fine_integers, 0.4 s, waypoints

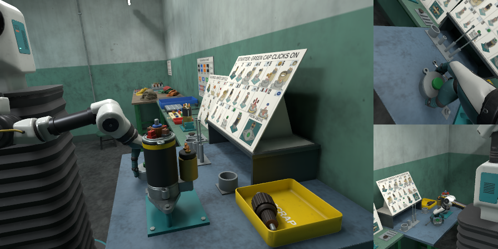R 458 -246 30, 0 0 -100, 91 41 0, 70, tips 15 3 125, 24 89 126, 6 88 125, -10 40 62, -21 40 56. Base. Camera 461 -973 361, 18 95 -25, 98 -20 -7
45756,-24634,2977,16993,26422,2,7004,1489,315,12469,2383,8856,12551,593,8783,12505,-961,4011,6221,-2071,3968,5588,0,0,0

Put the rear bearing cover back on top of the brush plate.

45772,-24842,9036,16985,26424,-2,5550,1587,2109,12470,2330,8012,12558,592,7921,12401,-956,4056,5787,-2070,3988,5349,2,1,2
